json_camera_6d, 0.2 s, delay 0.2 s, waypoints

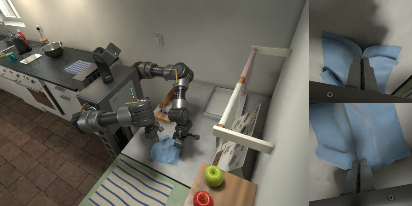R 17 237 1185, 31 77 55, -41 63 -65, 3. L 146 262 1129, -4 67 74, -41 66 -63, 3. Base. Camera 1026, -14 -74 -66
{"right": {"position": [0.017, 0.237, 1.185], "rotation": [0.855, 0.024, -0.518, -0.414, 0.632, -0.655], "gripper": 0.003}, "left": {"position": [0.146, 0.262, 1.129], "rotation": [0.912, 0.325, -0.249, -0.408, 0.665, -0.626], "gripper": 0.003}, "base": [0.000, 0.000, 0.000]}

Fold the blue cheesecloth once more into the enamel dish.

{"right": {"position": [0.013, 0.217, 1.167], "rotation": [0.852, 0.020, -0.523, -0.416, 0.633, -0.653], "gripper": 0.006}, "left": {"position": [0.141, 0.242, 1.112], "rotation": [0.911, 0.331, -0.246, -0.410, 0.670, -0.618], "gripper": 0.000}, "base": [0.001, 0.000, 0.000]}
